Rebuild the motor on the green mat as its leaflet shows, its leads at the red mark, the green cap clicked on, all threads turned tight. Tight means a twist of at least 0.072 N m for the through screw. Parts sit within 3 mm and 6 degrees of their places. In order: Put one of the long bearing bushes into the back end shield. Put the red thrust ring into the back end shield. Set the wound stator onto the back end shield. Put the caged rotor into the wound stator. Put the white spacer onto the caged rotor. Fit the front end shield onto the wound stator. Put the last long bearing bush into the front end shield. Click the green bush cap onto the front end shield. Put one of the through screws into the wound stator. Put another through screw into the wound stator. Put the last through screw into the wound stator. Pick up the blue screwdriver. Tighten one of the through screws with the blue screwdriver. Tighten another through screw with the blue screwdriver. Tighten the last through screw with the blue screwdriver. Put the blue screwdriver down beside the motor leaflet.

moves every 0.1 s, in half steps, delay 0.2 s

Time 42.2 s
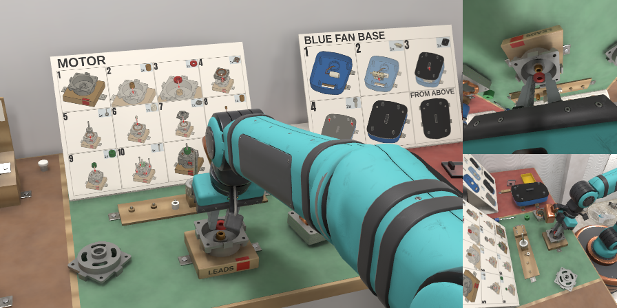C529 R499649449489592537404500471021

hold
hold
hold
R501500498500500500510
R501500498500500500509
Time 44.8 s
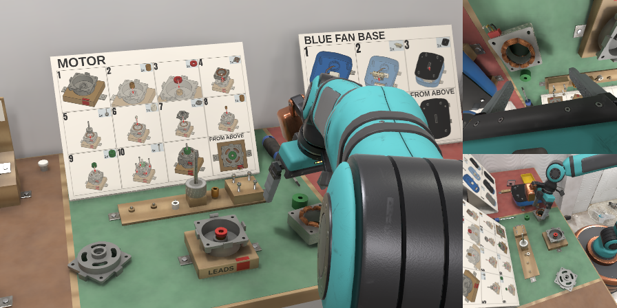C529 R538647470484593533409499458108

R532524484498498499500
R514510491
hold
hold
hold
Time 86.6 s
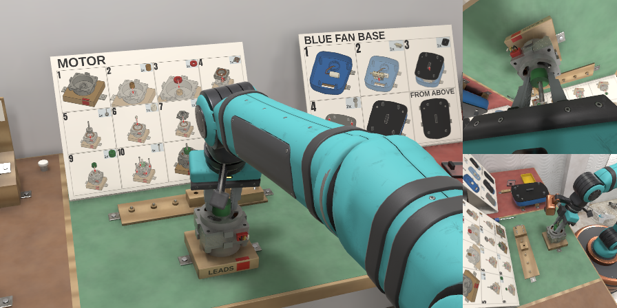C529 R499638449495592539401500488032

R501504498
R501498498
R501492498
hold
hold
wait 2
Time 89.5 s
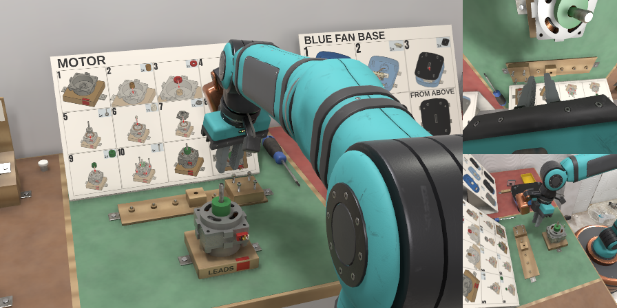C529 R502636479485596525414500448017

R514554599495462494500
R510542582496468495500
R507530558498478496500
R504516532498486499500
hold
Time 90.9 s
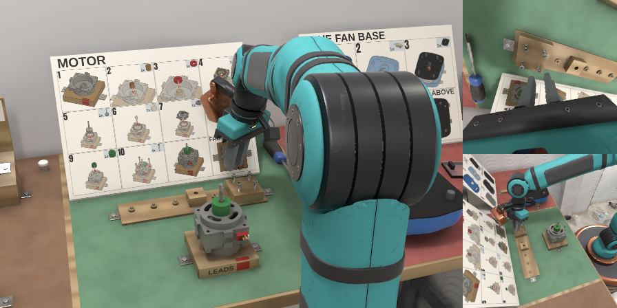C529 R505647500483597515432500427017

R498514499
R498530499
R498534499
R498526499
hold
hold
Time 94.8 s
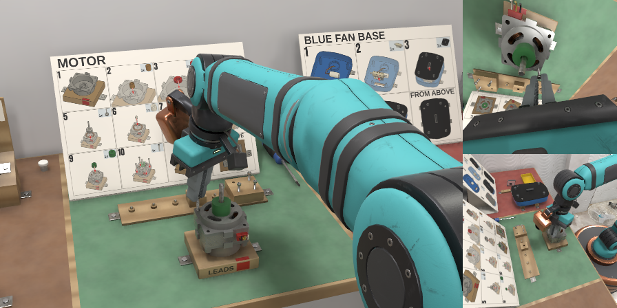C529 R488638454483598514432499427008

hold
R501502498
hold
hold
R500500497500500500510
hold
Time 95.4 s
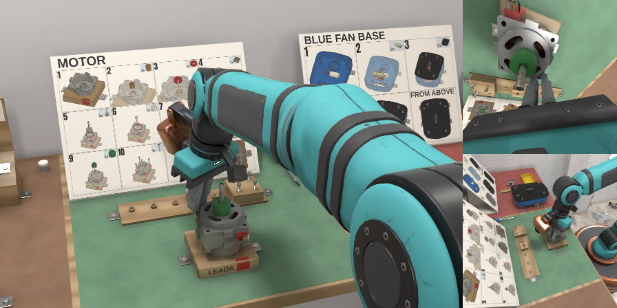C529 R488642455483598514432499427008

hold
hold
R502486501500504500500
R505468504500510500500
R513462522502524501500
R528472553502540501500
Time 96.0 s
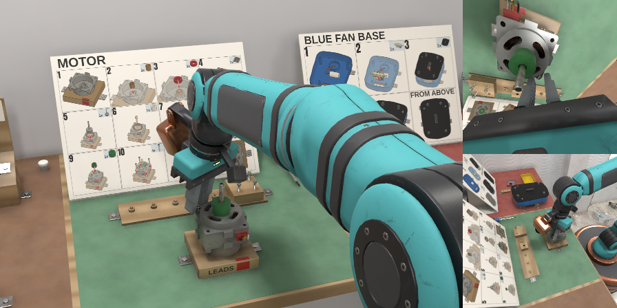C529 R488642455483598514431499427018

R544492582500554500500
R556510603501562498500
R559520608501564498500
R561524609501564498500
R559526608501564498500
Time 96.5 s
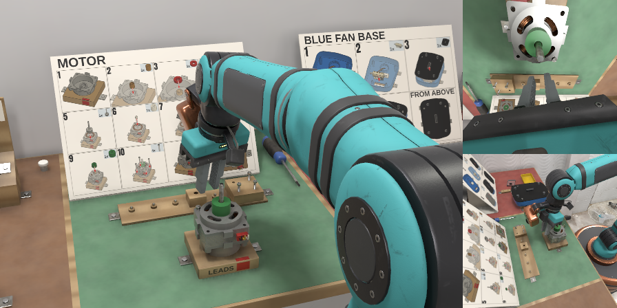C529 R495639468488598519412499452018

R561526609501566498500
R561526607502566497500
R560524604502564497500
R553522594502556497500
R543518574501546498500
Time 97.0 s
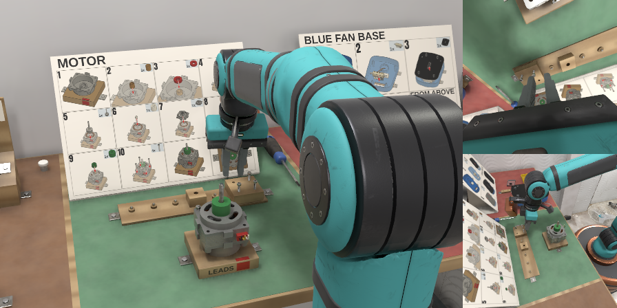C529 R507644490498598522400499496018

R529510549501530498500
R515504523503516500500
hold
hold
hold
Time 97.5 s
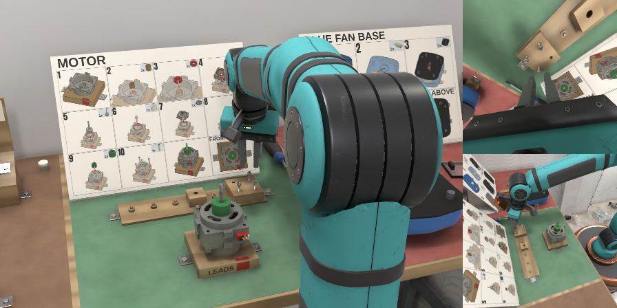C529 R514647503505597522402500522018

hold
R497514500
R499528502
R499534502
R500524500
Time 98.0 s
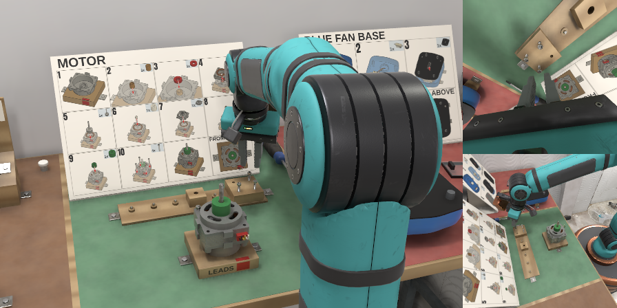C529 R514649503505597522402500522018

R500512497
hold
hold
R498498499500500500482
hold
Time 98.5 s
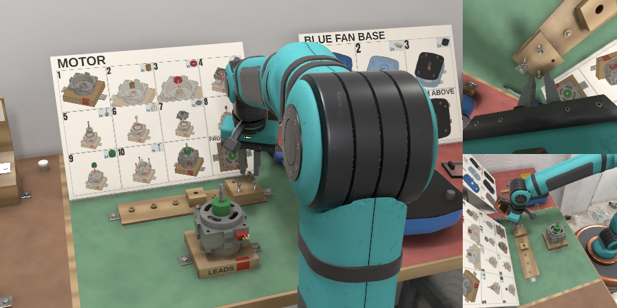C529 R514653503505597522402500522018

hold
hold
R500494497
R500480497
R500462497
R499442492
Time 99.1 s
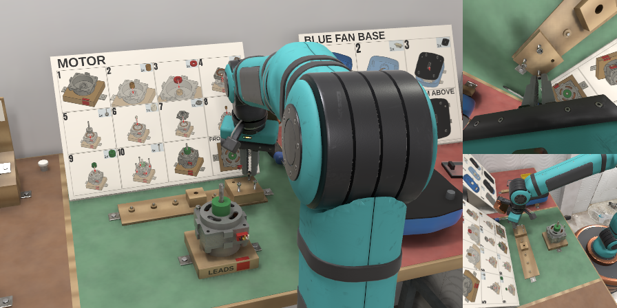C529 R514653503505597522402500522008

R495428479
R490424450
R484428421
R479436397
R475446385
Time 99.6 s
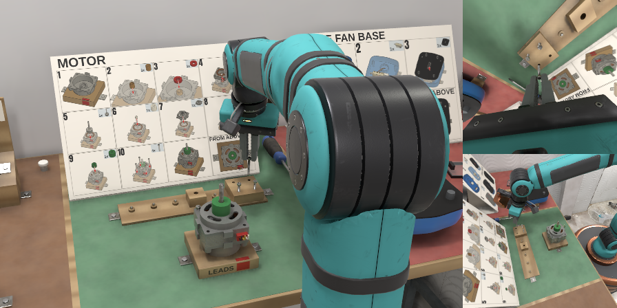C529 R513640498505597523402500522008

R474458379
R474470377
R474482377
R476490383
R479496403
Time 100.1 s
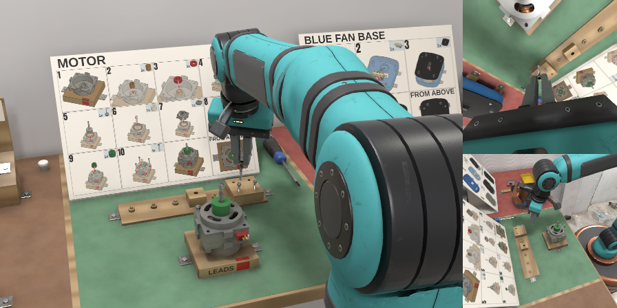C529 R508632474505597523402500522008

R486496428
R492498457
hold
hold
hold
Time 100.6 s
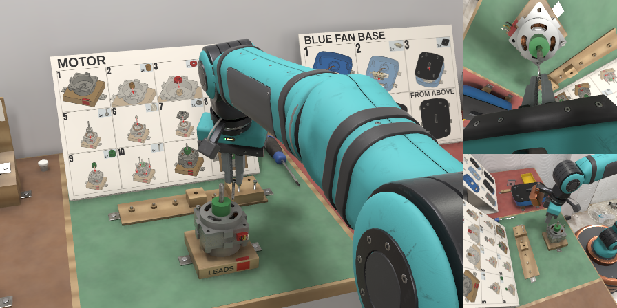C529 R505632460505597523402500522008

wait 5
R501508498498500499500
R501522498500500497500
R501536498
R501546498
R501546498
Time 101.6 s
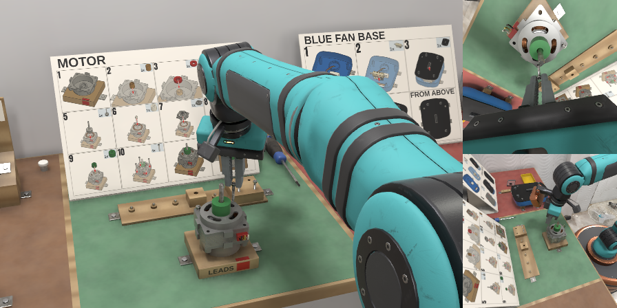C529 R505634460506597522402501522008

R501540498
R500526497
R500512497
hold
hold
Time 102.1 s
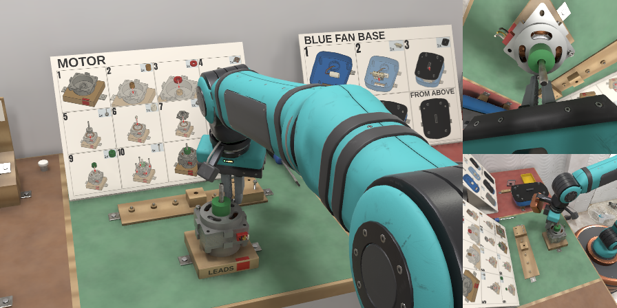C529 R505642460506597522402501522008

R501498498500500500510
hold
hold
hold
R501496498
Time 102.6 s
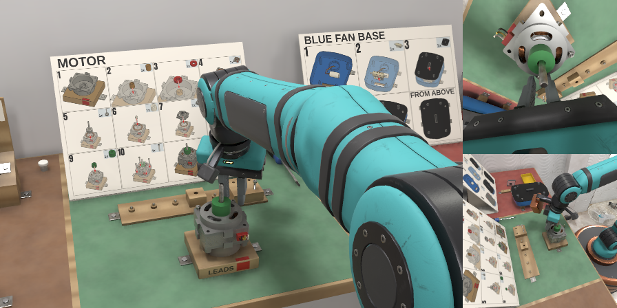C529 R505642460506597522402501522018

R500482500498500499500
R502468507497500500500
R504472535496500502500
R507490565493500502500
R510516594493500502500
R512534605492500501500
R513540607493500502500
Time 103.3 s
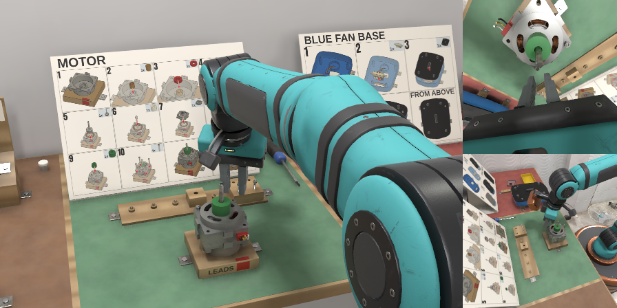C529 R505639466505598520402501522018

R512540598493502502500
R510534582
R508524560496500502500
R505512534
R502504514
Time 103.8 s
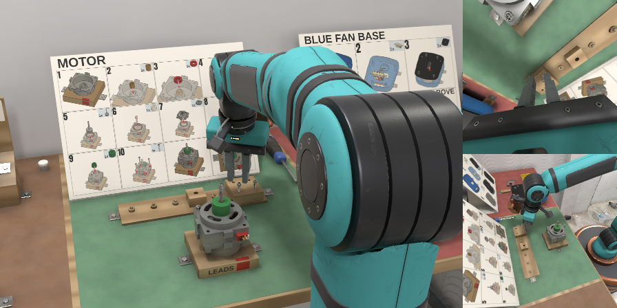C529 R508647486504599514403500522018

hold
hold
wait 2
R498514499
R497528500
R497534500
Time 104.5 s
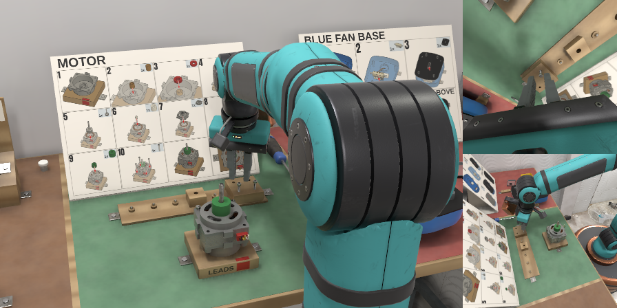C529 R508648489503599513402500522018

R500524500
R501510498
hold
hold
R500498497500500500482
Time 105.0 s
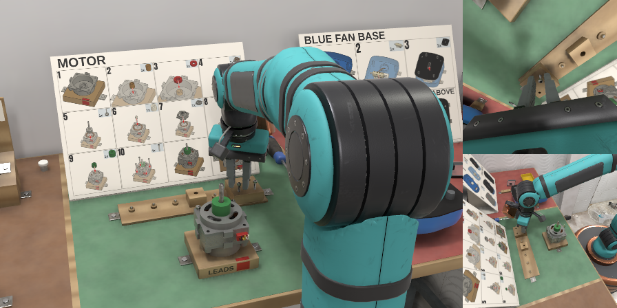C529 R508653490503599513402500522018

hold
hold
hold
R498494499
R498480499
R500460497
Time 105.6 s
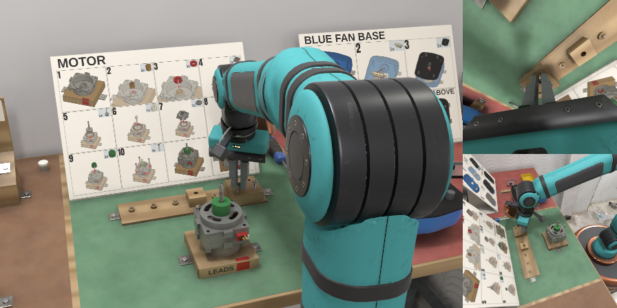C529 R508653490503599513402500522008

R495434489
R489414477
R475404457
R461402434
R453402416
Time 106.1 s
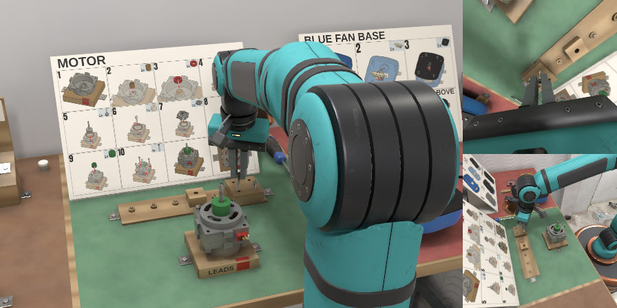C529 R507643488503599513402500522008

R449404408
R451408402
R455418395
R465436382
R478458372
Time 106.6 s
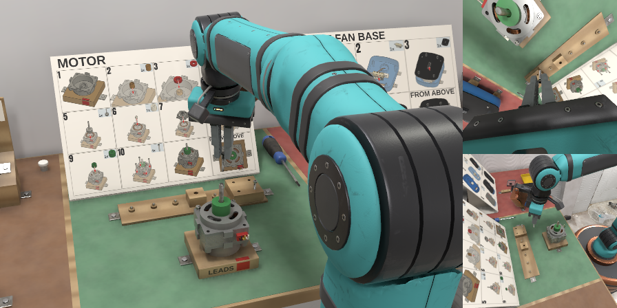C529 R498624471503599514402500522008

R488482365
R497504366
R500540386
R501570411
R501582448
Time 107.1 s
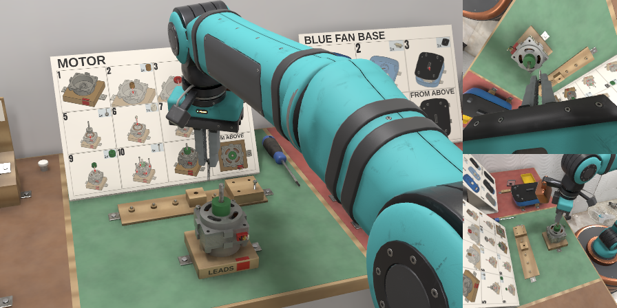C529 R493618446503599514402500522008

R501572476
R502544491
hold
hold
hold
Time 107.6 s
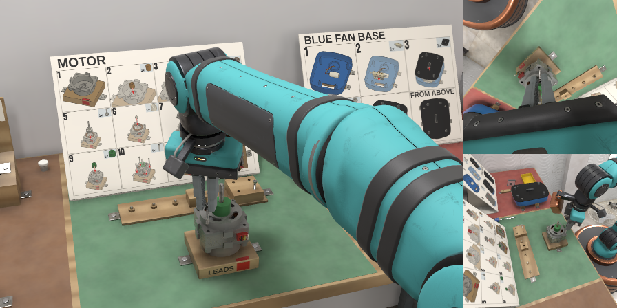C529 R493632437503599513402500522008

hold
R501508498500500497500
R501520498498500496500
R501536498
R500544500
R500546500
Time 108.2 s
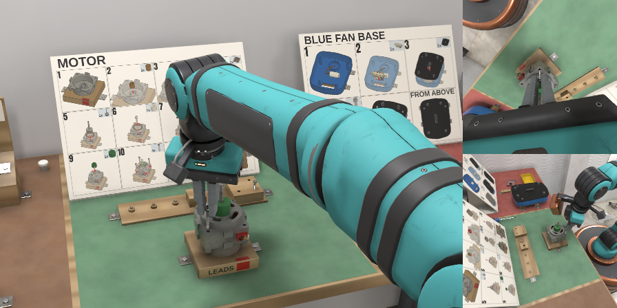C529 R494634437504599513402502522008

R501540498
R501528498
hold
hold
hold
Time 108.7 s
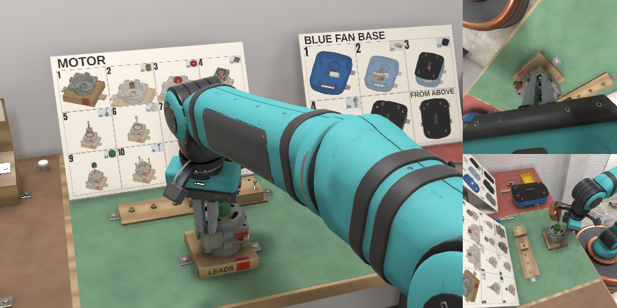C529 R494642437505599512402502522008

R501498498500500500510
hold
hold
hold
R501496498
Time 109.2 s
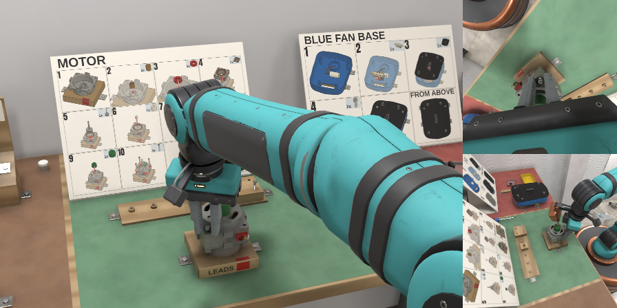C529 R494642437505599512402502522018

R503480500500494500500
R509460502500488500500
R538444513500474500500
R567440527500462500500
R594450547500450500500
R600466566502446501500
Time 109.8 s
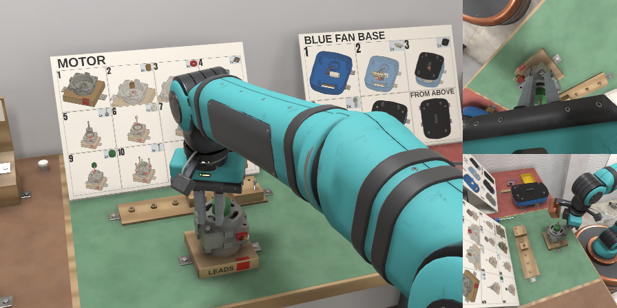C529 R498635439503599513401502510018

R585492590502444501500
R562516608502444501500
R537536622500444500500
R522544628500444500500
R515548628502444501500
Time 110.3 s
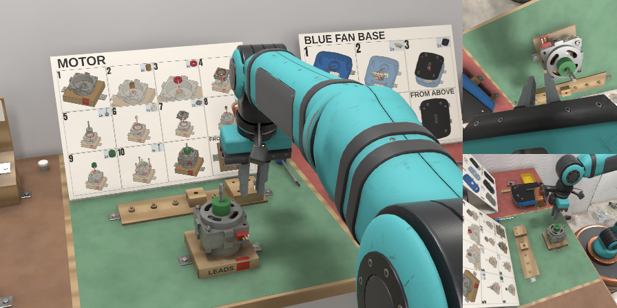C529 R514634457497599513404501472018

R514548627502444501500
R512548623502446501500
R511546617502450501500
R509536596502458501500
R508526570502468501500
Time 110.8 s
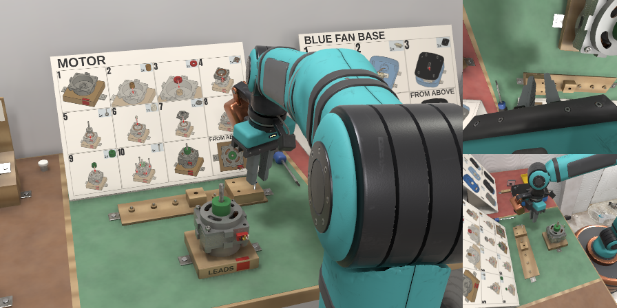C529 R517644483492599510422500437018

R504514538
hold
hold
hold
hold
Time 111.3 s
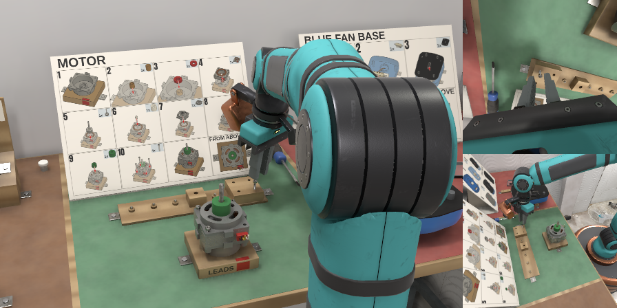C529 R518648492490599509432500427018

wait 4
R498514499
R497528500
R497534500
R498524499
R500510497
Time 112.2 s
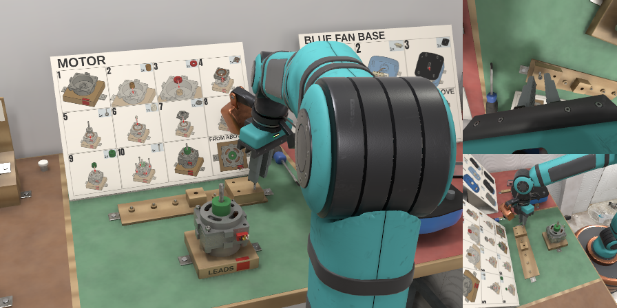C529 R517652493490599509432500427018

R500502497
hold
R498498499500500500482
hold
R500498497
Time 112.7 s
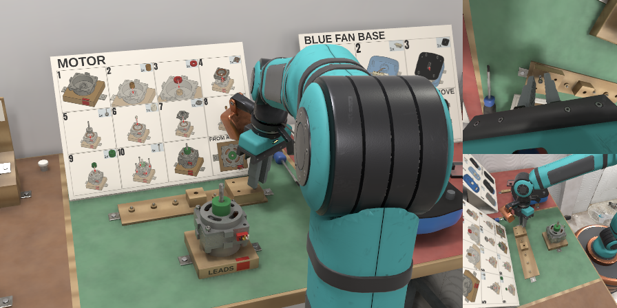C529 R517653493490599510432500427008

hold
R500494497
R500480497
R501460496
R500436483
R502424464
R503428428
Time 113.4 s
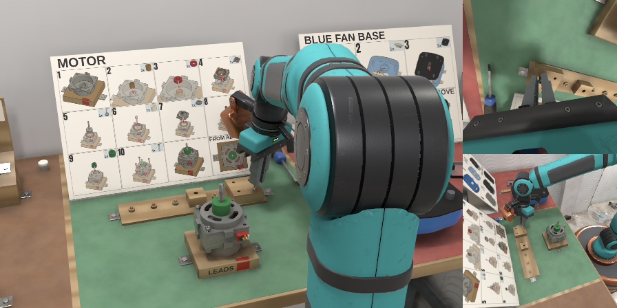C529 R517650493490599509432500427008

R504442396
R506454373
R506458363
R500462361
R493466361
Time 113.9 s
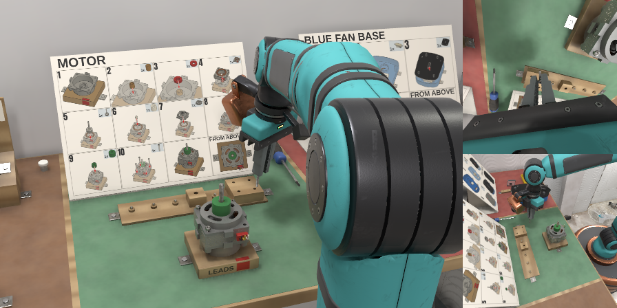C529 R518638476490599510432500427008

R476474368
R461480377
R455488402
R459494428
R474498458
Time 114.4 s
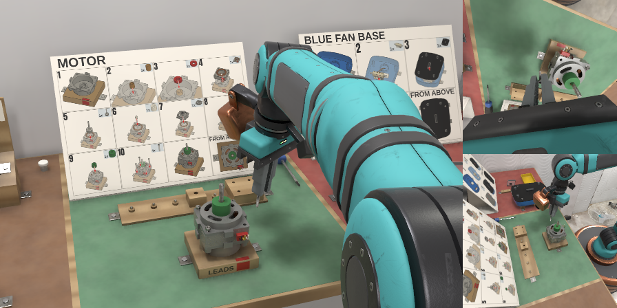C529 R514632449490599510432500427008

R487498481
hold
hold
hold
hold
